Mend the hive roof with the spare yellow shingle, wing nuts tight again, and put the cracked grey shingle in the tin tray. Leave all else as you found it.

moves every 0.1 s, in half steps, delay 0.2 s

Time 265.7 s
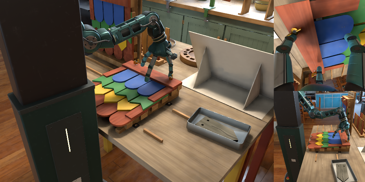C532 R518629498482598498402482490148t500421655i573542652m427542652e451579471

R509500484t500494497
R506500487t500494497
hold
hold
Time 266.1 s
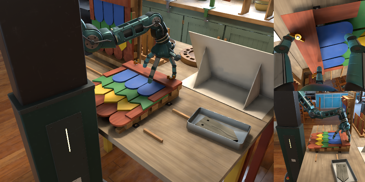C532 R519629496482598498402482488148t500416652i573542652m427542652e452579470

hold
hold
hold
R502498490
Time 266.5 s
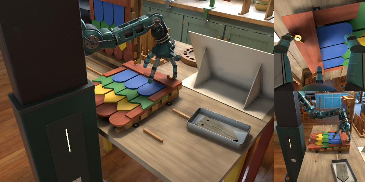C532 R519629496482598498402482488148t500415652i573542652m427542652e452579470

R502498486
Rt500498500
R502500490t500499500
hold
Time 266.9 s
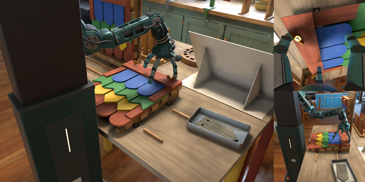C532 R520629495482598499402482488148t500414652i573542652m427542652e452579469

hold
R501500489
R501500487
Rt500500501
R502500492t500501500
